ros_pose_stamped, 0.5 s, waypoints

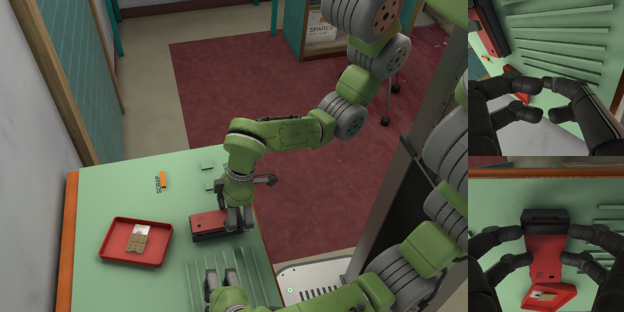R 359 -71 871, 15 2 -99, -7 100 1, 47, tips 18 -32 129, 18 31 129, -18 24 129, -18 -23 129. L 429 141 911, 20 -61 -77, 16 79 -59, 0, tips 0 0 147, 18 -11 108, -18 -11 109, -18 11 109. Base. Camera 434 463 1664, -11 -67 -73, -98 18 -2
right_pose: {position: {x: 0.3594, y: -0.0708, z: 0.8715}, orientation: {x: -0.033, y: 0.997, z: 0.006, w: 0.073}}
right_gripper: {position: 0.0474}
right_thumb: {thumb_x: 0.0183, thumb_y: -0.0321, thumb_z: 0.1290}
right_index: {index_x: 0.0184, index_y: 0.0313, index_z: 0.1286}
right_middle: {middle_x: -0.0184, middle_y: 0.0235, middle_z: 0.1292}
right_ring: {ring_x: -0.0184, ring_y: -0.0233, ring_z: 0.1289}
left_pose: {position: {x: 0.4292, y: 0.1408, z: 0.9112}, orientation: {x: 0.044, y: 0.939, z: -0.319, w: 0.120}}
left_gripper: {position: 0.0000}
left_thumb: {thumb_x: 0.0000, thumb_y: 0.0001, thumb_z: 0.1470}
left_index: {index_x: 0.0184, index_y: -0.0112, index_z: 0.1080}
left_middle: {middle_x: -0.0184, middle_y: -0.0113, middle_z: 0.1086}
left_ring: {ring_x: -0.0184, ring_y: 0.0112, ring_z: 0.1085}
base: {forward: 0.0000, left: 0.0000, turn_left: 0.000}

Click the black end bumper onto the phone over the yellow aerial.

right_pose: {position: {x: 0.3600, y: -0.0716, z: 0.8759}, orientation: {x: -0.033, y: 0.998, z: 0.004, w: 0.046}}
right_gripper: {position: 0.0316}
right_thumb: {thumb_x: 0.0183, thumb_y: -0.0251, thumb_z: 0.1288}
right_index: {index_x: 0.0184, index_y: 0.0238, index_z: 0.1287}
right_middle: {middle_x: -0.0184, middle_y: 0.0238, middle_z: 0.1294}
right_ring: {ring_x: -0.0184, ring_y: -0.0232, ring_z: 0.1291}
left_pose: {position: {x: 0.4304, y: 0.1406, z: 0.9110}, orientation: {x: 0.044, y: 0.939, z: -0.319, w: 0.119}}
left_gripper: {position: 0.0005}
left_thumb: {thumb_x: 0.0006, thumb_y: 0.0005, thumb_z: 0.1466}
left_index: {index_x: 0.0184, index_y: -0.0111, index_z: 0.1079}
left_middle: {middle_x: -0.0184, middle_y: -0.0114, middle_z: 0.1085}
left_ring: {ring_x: -0.0184, ring_y: 0.0113, ring_z: 0.1085}
base: {forward: 0.0002, left: -0.0001, turn_left: 0.000}
